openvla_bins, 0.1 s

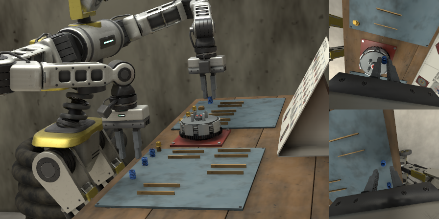R -87 112 1393, 10 97 23, -95 3 30, 32. L 141 -46 1720, 10 97 22, 95 -3 -30, 16. Base. Camera 471, -10 -97 -22

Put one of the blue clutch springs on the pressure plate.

127 129 128 128 128 128 74 125 133 124 128 128 128 25 128 128 128
